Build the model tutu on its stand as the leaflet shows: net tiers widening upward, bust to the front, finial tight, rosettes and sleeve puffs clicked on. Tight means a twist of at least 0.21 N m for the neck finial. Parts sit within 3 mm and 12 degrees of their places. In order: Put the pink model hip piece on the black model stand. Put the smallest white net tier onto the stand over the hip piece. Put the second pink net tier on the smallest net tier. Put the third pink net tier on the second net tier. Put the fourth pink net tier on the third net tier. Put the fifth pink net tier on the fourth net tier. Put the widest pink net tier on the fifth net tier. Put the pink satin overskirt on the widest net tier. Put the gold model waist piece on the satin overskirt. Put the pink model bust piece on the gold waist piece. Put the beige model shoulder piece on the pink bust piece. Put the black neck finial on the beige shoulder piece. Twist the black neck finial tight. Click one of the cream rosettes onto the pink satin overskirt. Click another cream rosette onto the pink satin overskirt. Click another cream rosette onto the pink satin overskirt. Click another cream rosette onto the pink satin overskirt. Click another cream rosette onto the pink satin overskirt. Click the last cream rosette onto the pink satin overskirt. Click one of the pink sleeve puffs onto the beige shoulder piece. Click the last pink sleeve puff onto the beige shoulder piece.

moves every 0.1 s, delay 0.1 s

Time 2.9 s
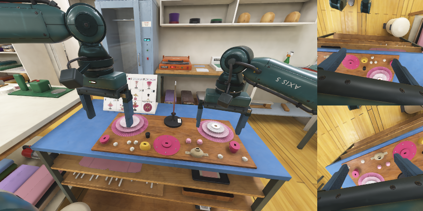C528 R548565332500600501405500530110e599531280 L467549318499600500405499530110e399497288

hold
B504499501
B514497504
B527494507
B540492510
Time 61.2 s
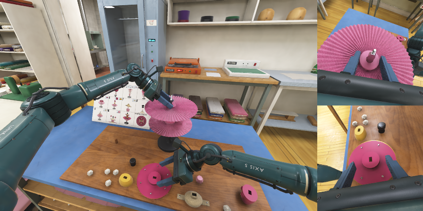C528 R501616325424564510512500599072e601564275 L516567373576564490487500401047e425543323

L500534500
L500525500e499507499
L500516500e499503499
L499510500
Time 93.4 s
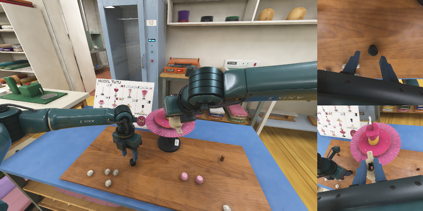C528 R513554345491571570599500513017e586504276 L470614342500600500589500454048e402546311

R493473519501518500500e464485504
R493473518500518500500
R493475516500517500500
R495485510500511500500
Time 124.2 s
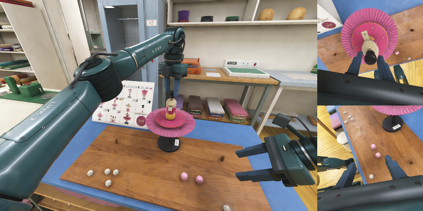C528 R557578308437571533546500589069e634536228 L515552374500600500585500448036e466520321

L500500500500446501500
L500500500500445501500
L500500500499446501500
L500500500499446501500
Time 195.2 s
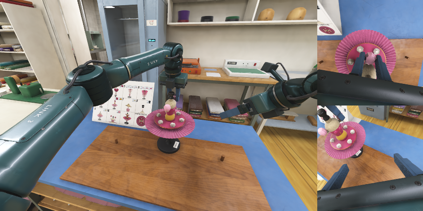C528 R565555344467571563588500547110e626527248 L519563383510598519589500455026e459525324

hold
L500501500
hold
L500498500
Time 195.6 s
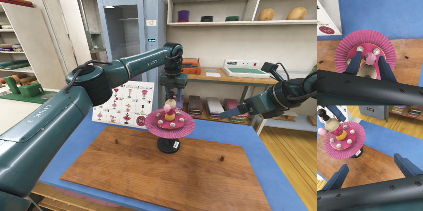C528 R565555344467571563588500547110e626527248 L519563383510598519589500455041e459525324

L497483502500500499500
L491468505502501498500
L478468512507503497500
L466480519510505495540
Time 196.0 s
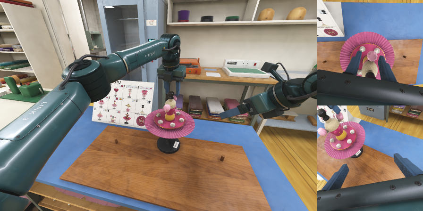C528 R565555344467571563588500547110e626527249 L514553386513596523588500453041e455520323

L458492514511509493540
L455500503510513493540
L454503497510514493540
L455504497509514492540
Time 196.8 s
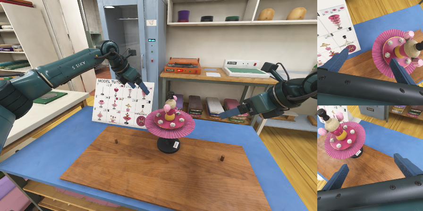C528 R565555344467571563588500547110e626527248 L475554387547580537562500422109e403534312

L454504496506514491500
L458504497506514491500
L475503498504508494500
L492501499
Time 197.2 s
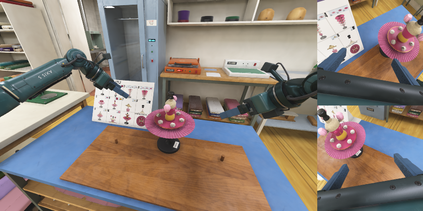C528 R565555344467571563588500547110e626527248 L458555385563570534547500412110e392540302

L501500500
hold
hold
hold
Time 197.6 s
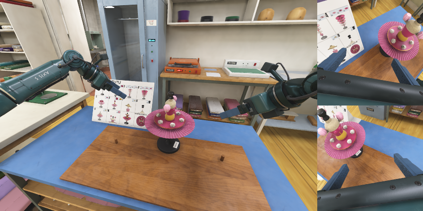C528 R565555344467571563588500547110e626527248 L458555385563570533547500412110e392540303

hold
hold
hold
hold
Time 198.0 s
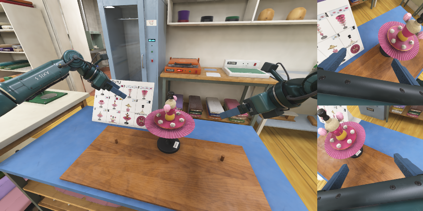C528 R565555344467571563588500547110e626527248 L458555385563570533547500412110e392540303

hold
hold
hold
hold
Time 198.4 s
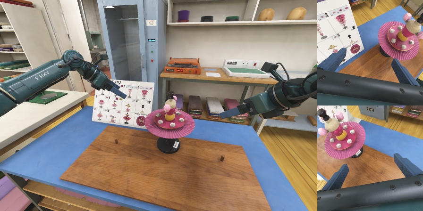C528 R565555344467571563588500547110e626527248 L458555385563570533547500412110e392540303

done
